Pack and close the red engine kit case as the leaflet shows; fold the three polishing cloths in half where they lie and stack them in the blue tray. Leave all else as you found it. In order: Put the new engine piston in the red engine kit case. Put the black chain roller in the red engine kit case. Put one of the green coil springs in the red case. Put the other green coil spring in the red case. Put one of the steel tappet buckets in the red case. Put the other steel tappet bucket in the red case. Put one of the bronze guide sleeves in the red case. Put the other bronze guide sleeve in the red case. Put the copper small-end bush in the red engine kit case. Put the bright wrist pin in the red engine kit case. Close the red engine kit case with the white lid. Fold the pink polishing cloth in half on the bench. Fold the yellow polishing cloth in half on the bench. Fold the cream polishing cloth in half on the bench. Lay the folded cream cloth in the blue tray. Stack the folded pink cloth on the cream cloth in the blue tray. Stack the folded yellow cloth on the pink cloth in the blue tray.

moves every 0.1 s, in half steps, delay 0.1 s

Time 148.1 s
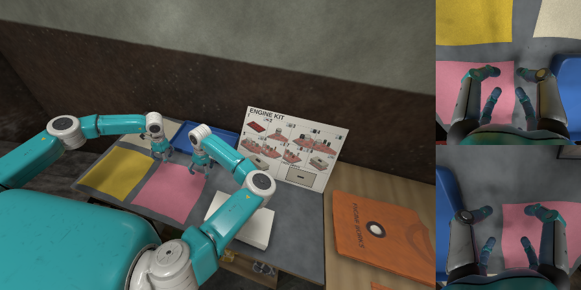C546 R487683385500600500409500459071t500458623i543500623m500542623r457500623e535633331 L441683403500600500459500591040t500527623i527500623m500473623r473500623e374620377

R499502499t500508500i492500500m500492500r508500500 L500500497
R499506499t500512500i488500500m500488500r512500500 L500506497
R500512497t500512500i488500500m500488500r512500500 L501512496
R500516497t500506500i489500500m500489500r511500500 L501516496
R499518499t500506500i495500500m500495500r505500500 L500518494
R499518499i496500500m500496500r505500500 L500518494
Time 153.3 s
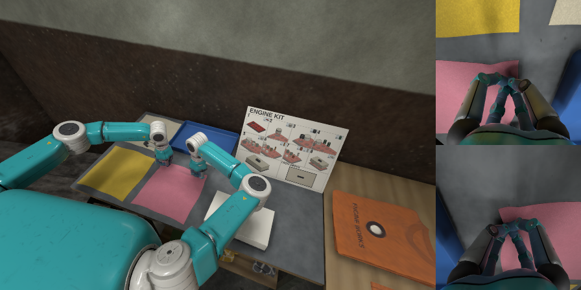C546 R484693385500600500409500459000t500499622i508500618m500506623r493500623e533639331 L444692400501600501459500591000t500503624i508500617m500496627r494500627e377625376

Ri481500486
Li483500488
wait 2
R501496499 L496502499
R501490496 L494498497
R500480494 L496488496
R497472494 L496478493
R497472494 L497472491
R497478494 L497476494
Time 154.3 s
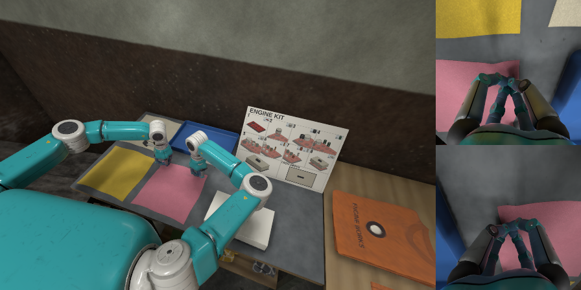C546 R484689384500600500409500459000t500499622i508500618m500506623r493500623e534636331 L443689399500600500459500591000t500503624i508500617m500496627r494500627e376623376

R499484496 L500482497
R500490497t500521482 L500488497t500477481m500538465r536500464
R499494499t500520483i482500487m500469473r532500473 Lt500483487i491500495m500527475r529500475
R499496499t500514488i490500493m500476482r524500482 Lt500490492i499500500m500517484r519500484
Rt500508494i499500499m500486491r515500490 Lt500498497i509500504m500506493r508500493
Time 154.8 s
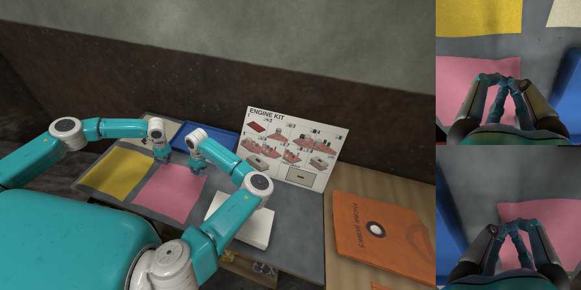C546 R484687384500600500409500459000t500499622i508500618m500506623r493500623e534635331 L443686398500600500459500591000t500503623i508500617m500496626r493500626e375621377

Rt500501498i508500503m500496497r505500497 Lt500499498m500506495r507500495
Rt500501499i509500504m500497498r504500498 Lt500498498i508500504m500506496
Ri507500503m500497498 Lt500498498i504500502
Rt500497500i508500503m500503501r499500500
Rt500498500i501500502m500499501r503500500 Lt500503501i504500502m500501499r502500499
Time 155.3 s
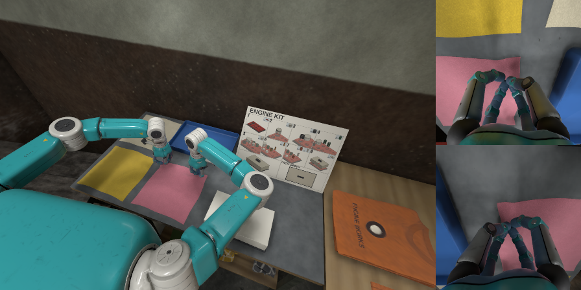C546 R484687384500600500409500459000t500497622i516500621m500507623r491500624e534635331 L443686398500600500459500591000t500504622i517500621m500494624r492500625e375621377

Ri500500502 Lt500502501i502500502m500499500r498500500
Rm500497500 Lt500513505i512500504m500487504r484500505
Ri496500501r504500499 Lt500536507i544500504m500468506r457500505
Ri496500500m500497499 Lt500556503i563500495m500446503r427500492
Rt500497501i495500500 Lt500554497i561500486m500447498r431500483
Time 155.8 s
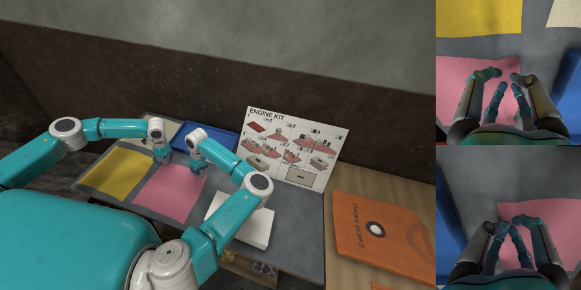C546 R484687384500600500409500459000t500495622i516500624m500507624r491500625e534635331 L443686398500600500459500591038t500527629i541500628m500476629r467500631e375621377

Ri494500499r504500498 Lt500535494i539500484m500463495r450500478
Rt500497500 Lt500517494i519500488m500478493
Rt500498500i495500500 Li510500493
Rt500498500i495500500m500499500 Li507500494r494500495
Rt500497501i498500500m500501500r499500500 Lt500501500r494500495
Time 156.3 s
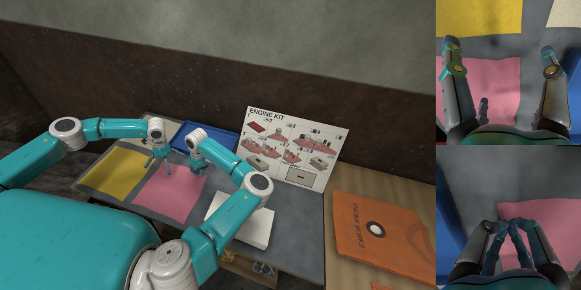C546 R484687384500600500409500459002t500491623i510500624m500506624r491500625e534635331 L443686398500600500459500591126t500573623i592500612m500429624r408500612e375621377

Rt500487505i513500505m500513504r488500503 Lm500499499r496500497
Rt500472506i548500505m500534506r457500505 Lt500499500
Rt500449503i569500496m500556502r427500493
Rt500454498i572500482m500555496r429500485 Lt500499500
Rt500465494i545500482r448500478
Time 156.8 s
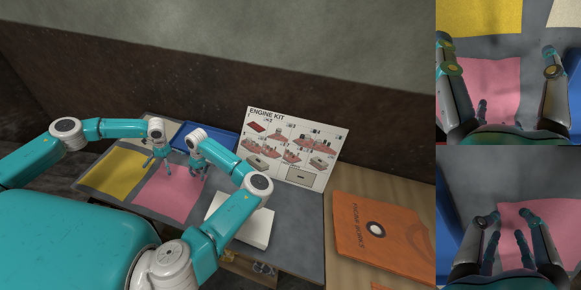C546 R484687384500600500409500459078t500453630i558500629m500544631r442500629e534635331 L443686398500600500459500591126t500573623i596500608m500427623r404500609e375621377

Rt500482494i524500486
Rt500491497m500508497
Ri507500494r493500494
Ri505500496r495500495
Rt500507500m500495499r496500497 Lt500494500m500506500
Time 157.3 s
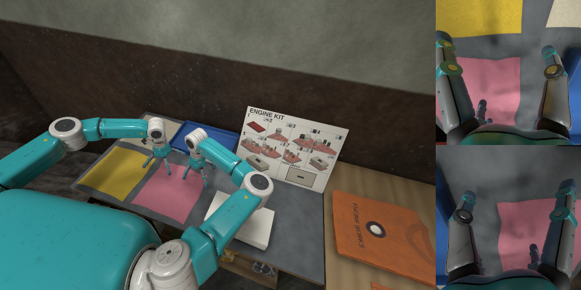C546 R484687384500600500409500459126t500427623i593500611m500572624r407500611e534635331 L443686398500600500459500591126t500573623i596500608m500427623r404500608e375621377

Rt500512500m500488499 Lt500488500m500512500
R499496499500502500500t500511499 L499496499500496500500t500488500m500512500
R499496499500504500500t500509499m500490499 L500496500501492499500t500490500m500511500
R499496499501506501500t500507500m500489500 L500498500501488499500t500493500m500511500
R500498497503506500500t500506500m500488500 L501498499501482499500t500495500m500511500
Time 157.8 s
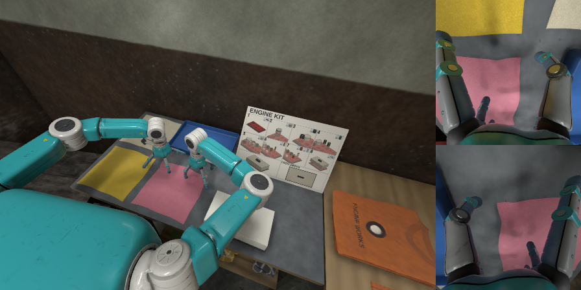C546 R484687384500600500408500461105t500441623i596500609m500559623r404500609e534635331 L443686399500600501455500589104t500559623i596500608m500441624r404500608e375621377

R501498499503508500500t500505500m500488500 L501498499501478499500t500495500m500511500
R501498499501510499500t500506500m500488500 L501496499501476499500t500495500m500511500
R500496500503514500500t500507500m500488500 L500496500501476499500t500493500m500511500
R499496499503514500500t500508500m500488500 L501498499501476499500t500492500m500512500
R500498497503514500500t500508500m500488500 L501498499501474499500t500492500m500512500
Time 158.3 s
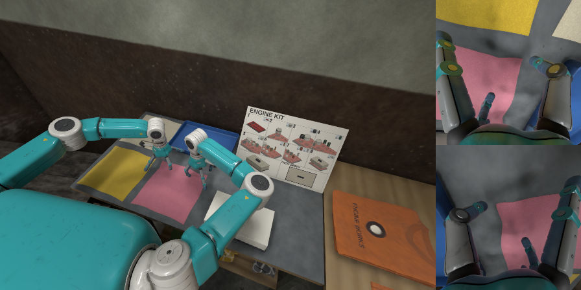C546 R484687384500600502405501470078t500450623i596500609m500541623r404500608e534636331 L443686399501600502437499578079t500550623i596500608m500457624r404500608e375621377

R500498497503514500500t500508500m500488500 L501498499501474499500t500492500m500512500
R500498500501516501500t500509500m500495500 L501496499503474497500t500492500m500506500
R500496500501516501500t500512500m500495500 L501496499503474497500t500488500m500506500
R499498499503516500500t500512500 L500498497501474499500t500488500
R499498499503516500500t500501499m500496499 L500498497501474499500t500498499m500504499
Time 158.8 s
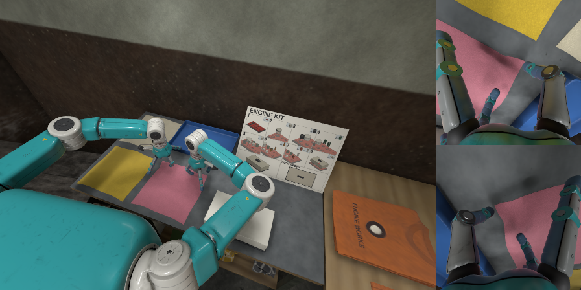C546 R484687384500600504401501484052t500465623i596500609m500530623r404500608e535636330 L444686399502600504420499560053t500536624i596500608m500470624r404500608e375621377

R499498499503516500500t500504498i499500501m500490497r502500502 L501498499501476499500t500496498i498500502m500510497r502500502
R499496499503514500500t500504500i500500499m500499500r501500500 L500496500501476499500t500498500i501500500m500501500r501500500
R501496499503514500500t500506500i499500500m500496499r501500501 L501498499501474499500t500493499i499500501m500506498r501500501
R501498499503516500500t500508498i497500502m500492497r503500502 L501498499503474500500t500491498i497500502m500509497r503500502
R499498499503516500500t500501501i502500498m500503501r498500498 L501498499503474500500t500498501m500497501r501500501
